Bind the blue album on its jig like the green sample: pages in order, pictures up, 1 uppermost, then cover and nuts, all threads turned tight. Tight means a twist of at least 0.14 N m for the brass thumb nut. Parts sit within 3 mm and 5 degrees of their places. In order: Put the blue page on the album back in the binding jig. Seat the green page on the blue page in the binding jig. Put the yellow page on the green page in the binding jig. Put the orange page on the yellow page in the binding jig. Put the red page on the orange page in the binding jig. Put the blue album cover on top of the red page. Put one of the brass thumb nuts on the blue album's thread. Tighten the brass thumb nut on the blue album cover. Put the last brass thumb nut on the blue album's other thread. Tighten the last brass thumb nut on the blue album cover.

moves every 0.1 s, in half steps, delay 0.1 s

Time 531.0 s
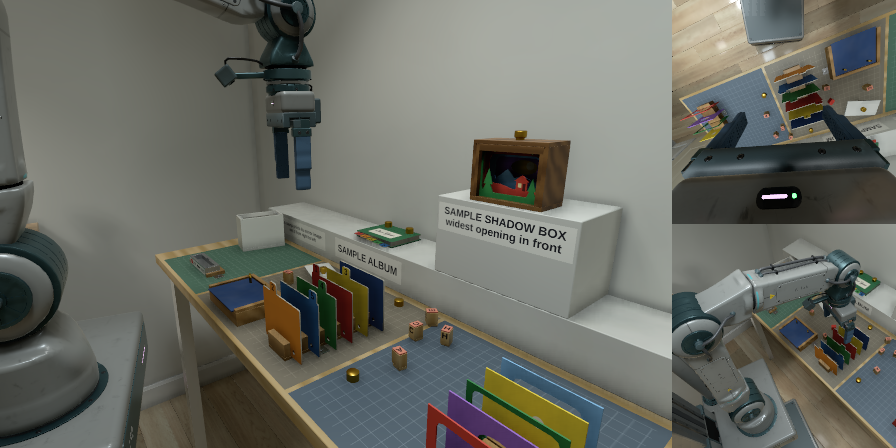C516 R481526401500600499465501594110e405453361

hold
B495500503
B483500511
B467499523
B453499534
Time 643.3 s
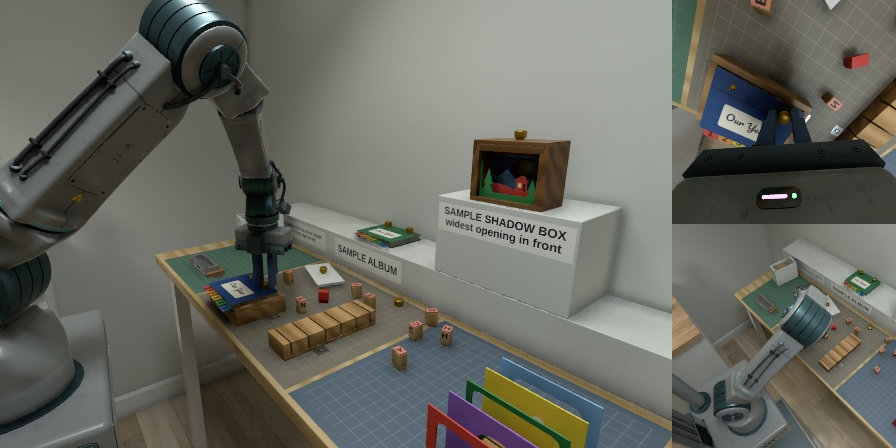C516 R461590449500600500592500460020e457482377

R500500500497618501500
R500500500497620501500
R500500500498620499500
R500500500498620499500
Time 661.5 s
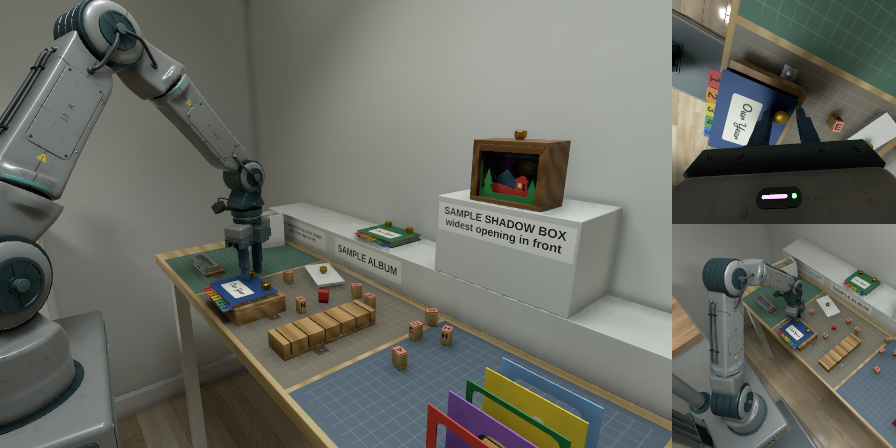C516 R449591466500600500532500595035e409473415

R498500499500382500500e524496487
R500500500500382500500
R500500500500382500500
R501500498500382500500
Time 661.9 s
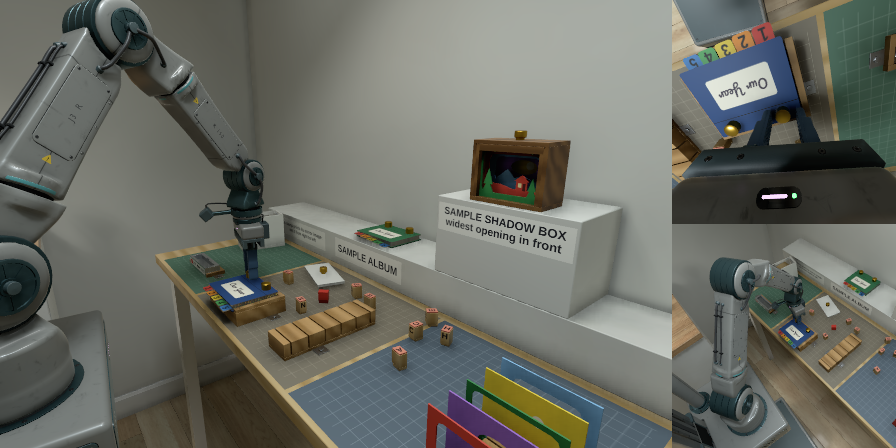C516 R449591466500600500451500587035e415472412

R501500498500382500500
R500500500501382498500
R500500500501382498500
R498500499500382500500
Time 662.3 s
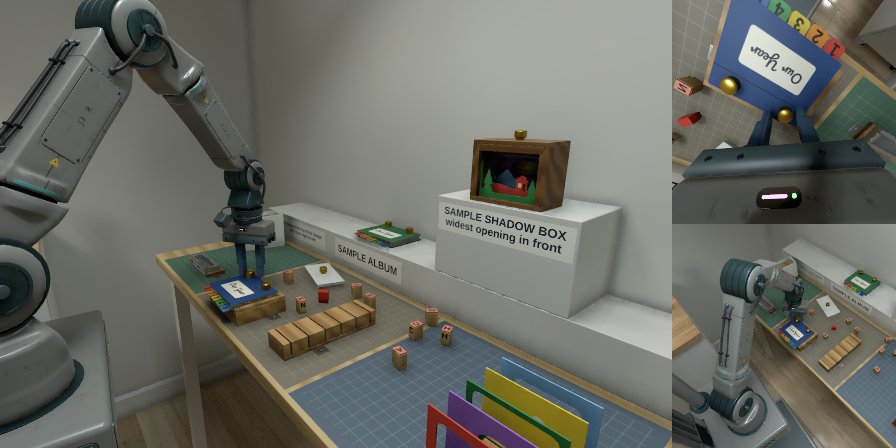C516 R449591465500600500402500521035e421472408

R500500500500382500500
R500500500500382500500
R500498500500382500500
R500498500501382498500
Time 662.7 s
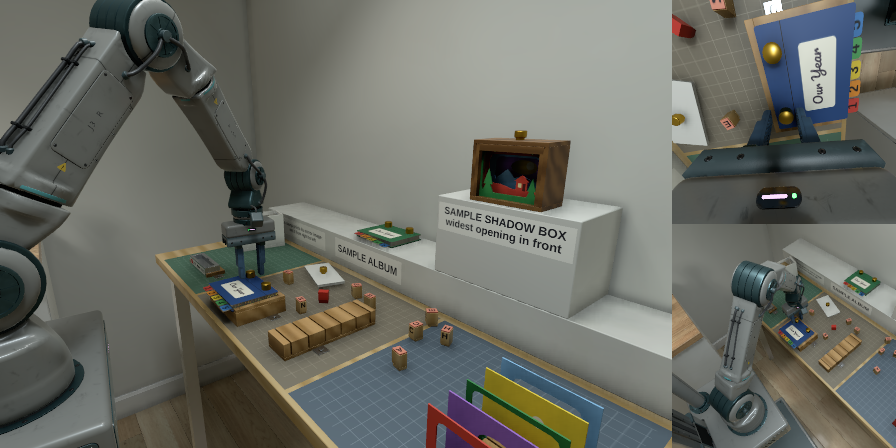C516 R449591465500600500419500441035e428473405

R501500498503382499500
R499500497502382501500
R500500500500382500500
R500500500501382498500
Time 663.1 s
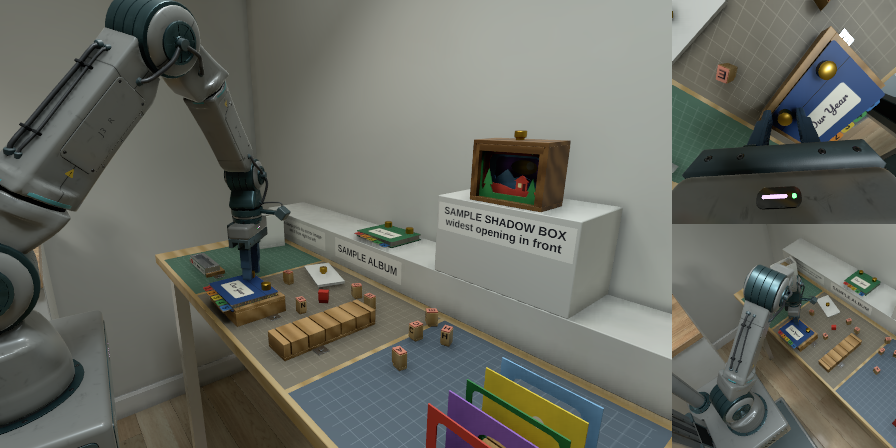C516 R449591465500600500490500401035e436474400

R498500499501382498500
R500498500502382501500e534514483
R500500500500382500500
R500500500500394500500
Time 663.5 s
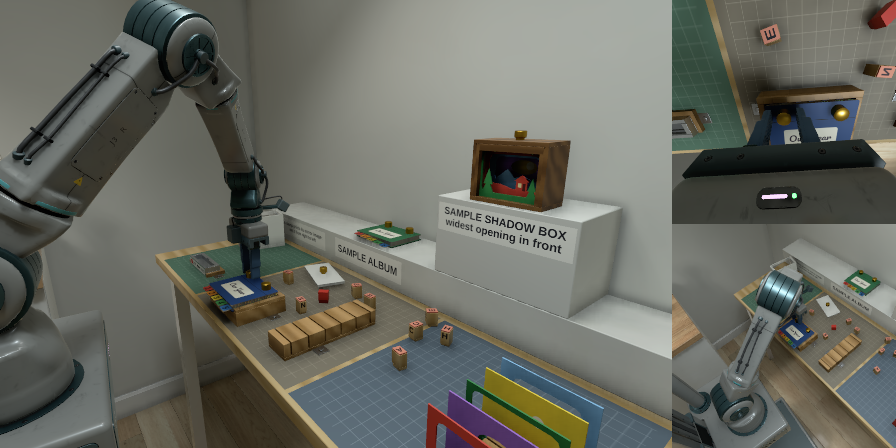C516 R449591465500600500567500426035e443477397

R499500497502414501500
R500498500502442501466
R500500500
R500500500500494500500
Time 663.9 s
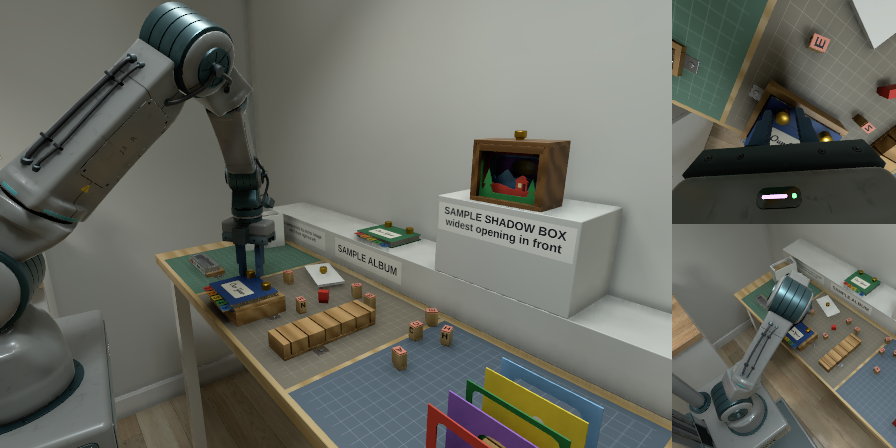C516 R449590465500600500596500472021e449480394

hold
R503500499500514500500
R503500499500540500500
R503500499500570500500
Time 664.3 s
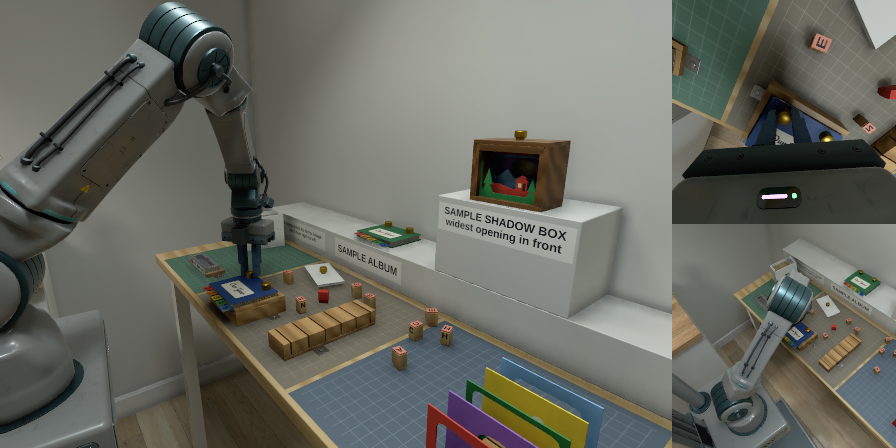C516 R449590465500600500594500467020e449481394

R503502499498598499500
R502502501498614499500
R502502501497620501500
R502502501498620499500
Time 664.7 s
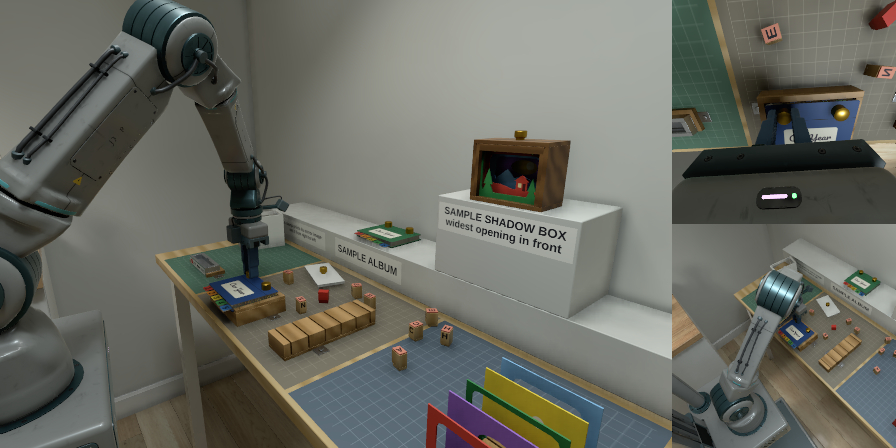C516 R449591465500600500552500414020e443477397

R502502501498620499500
R502502501498622499500
R502502501500622500500
R502502504500620500500
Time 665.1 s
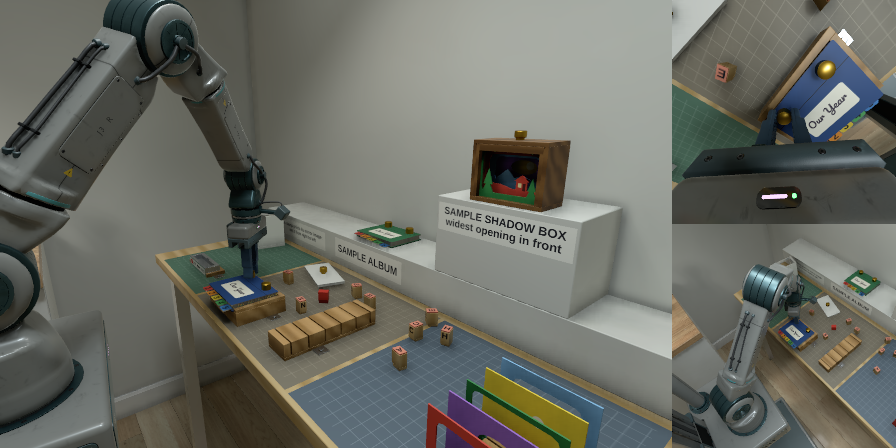C516 R449591465500600500470500405020e435474401

R502502504500620500500
R502502504500620500500
R502502504500620500500
R504502505500620500500
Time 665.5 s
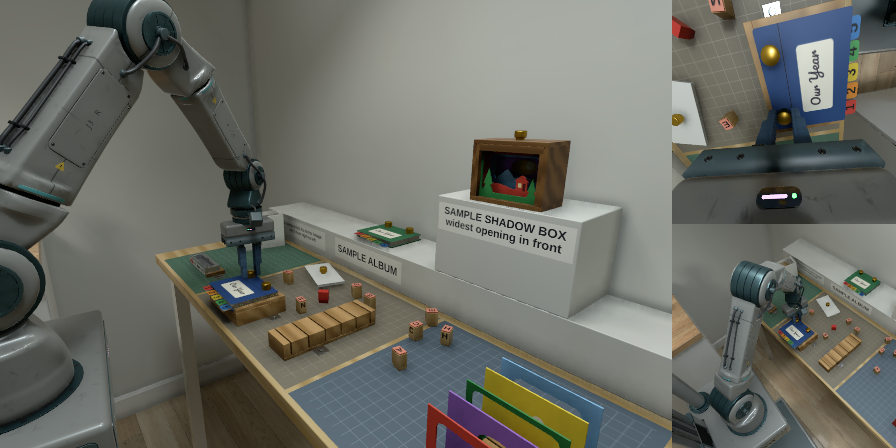C516 R449591465500600500409500459020e428472404

R504502505500620500500
R504502505500622500500
R504502505501622498500
R504502505501620498500
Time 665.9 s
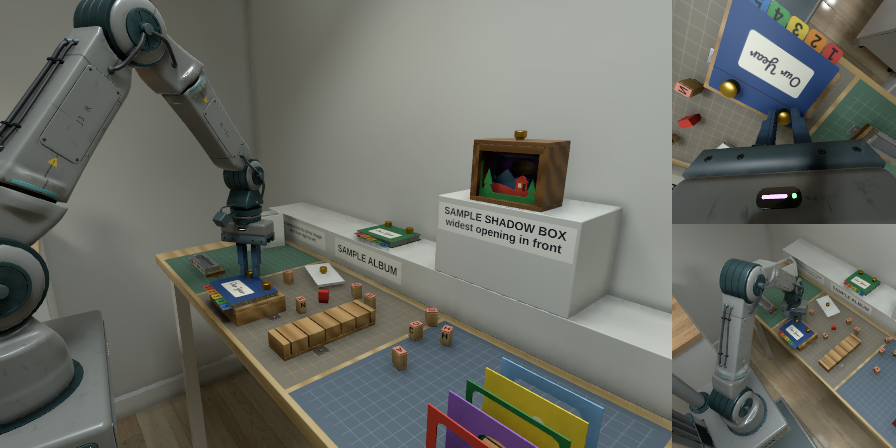C516 R448591465499600499409499541020e422471408

R504502505501620498500
R504502505501620498500
R505502503501620498500
R505502503503620499500
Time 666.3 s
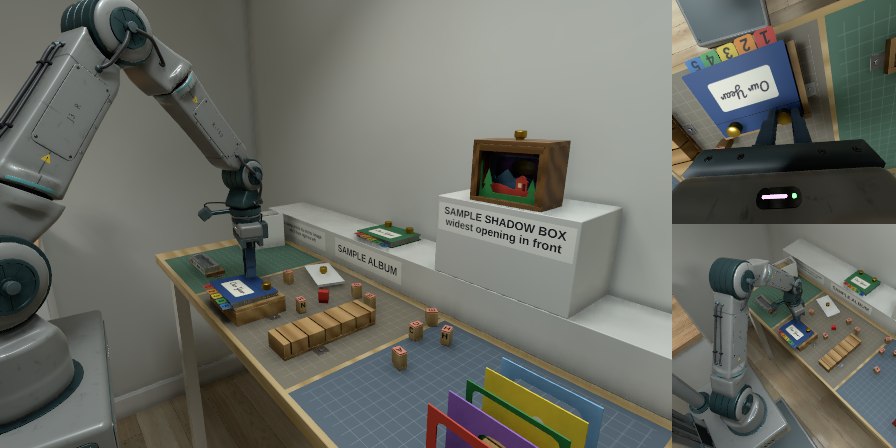C516 R448591465500600499470501595020e414471412

R505502503503622499500
R507502504503622499500
R505502503501620498500
R506502501501620498500
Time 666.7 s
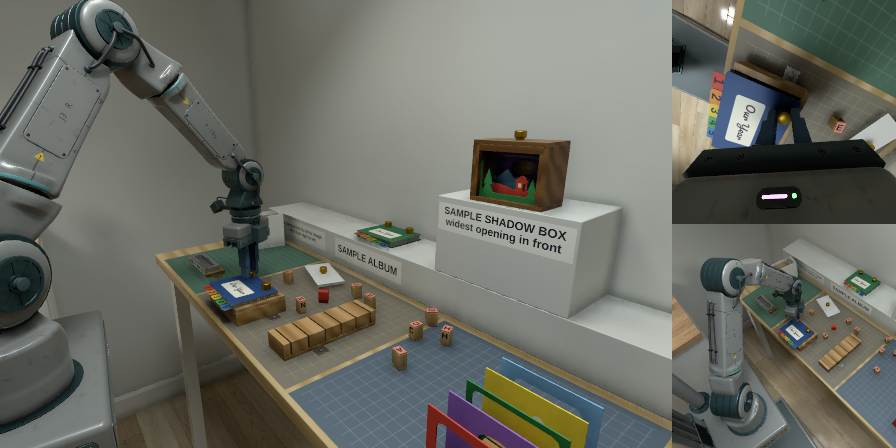C516 R448591465499600500551501586020e408472415

R506502501501620498500
R506502501501622498500
R506502501501622498500
R506502501501620498500
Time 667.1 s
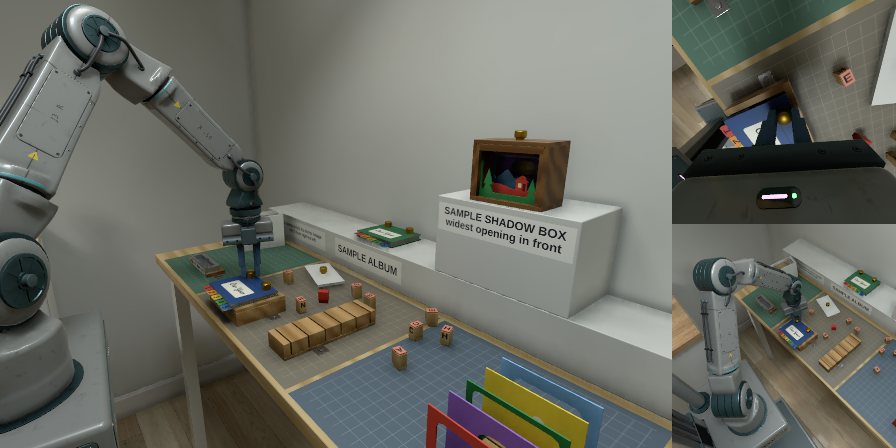C516 R448591465499600500598501518020e401474420

R504502500501620498500
R504500500501608498500
R504500500501590498500
R503500502501560498500e472516516
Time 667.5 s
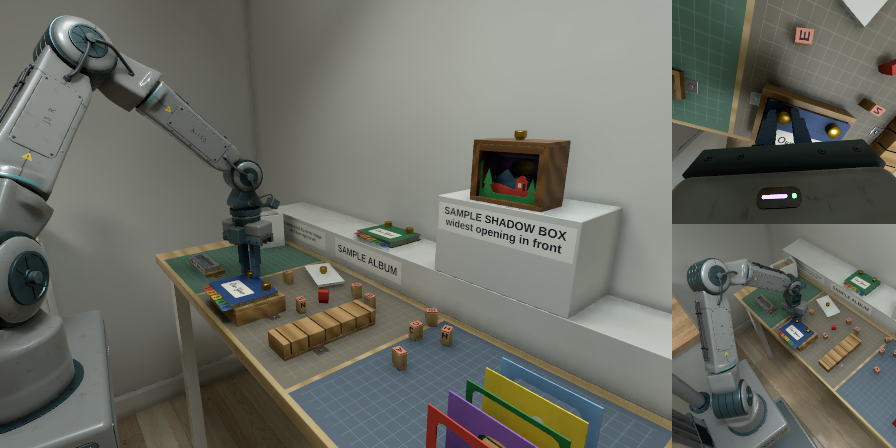C516 R448591465500600499582500443020e393477424

R503500502501530498500
hold
hold
R503500502501500498514
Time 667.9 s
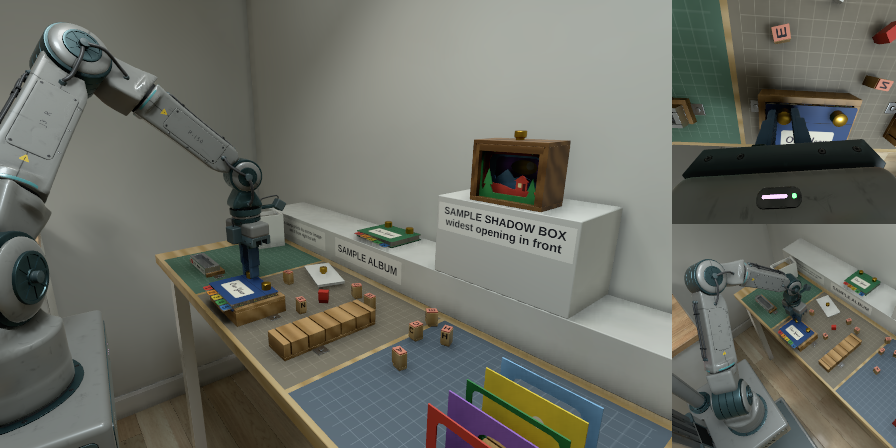C516 R448591465500600499570500428020e390479426

hold
hold
hold
R500500500500494500500
R500500500500472500500
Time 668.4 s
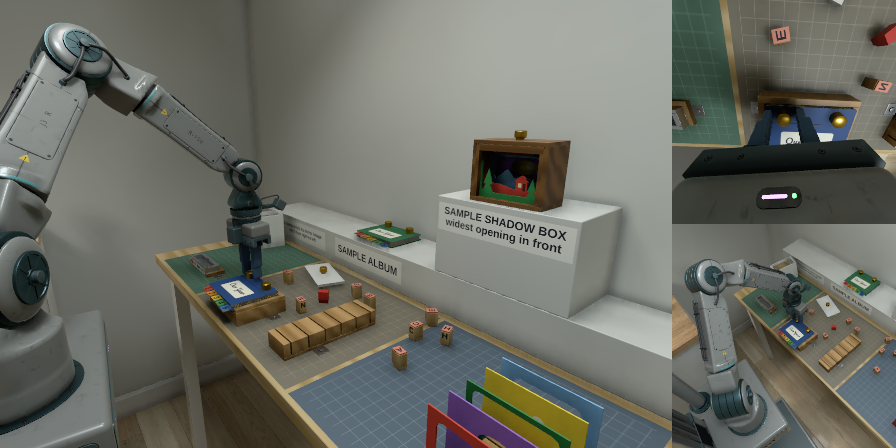C516 R448591466501600500570499428034e390479426

R500500500500446500500
R501500498499416502500
R501500498499392502500
R500500500500382500500
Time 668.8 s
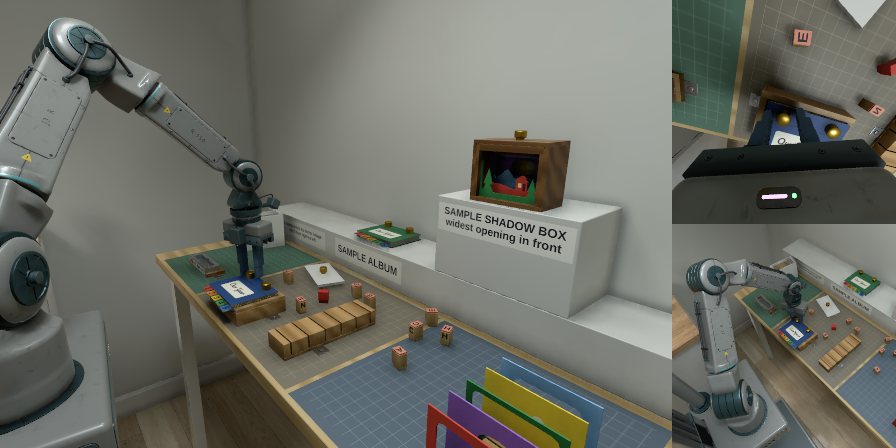C516 R448591466500600500590500457034e393478424

R498500499500378500500
R500500500500378500500
R500500500500378500500
R500498500500380500500
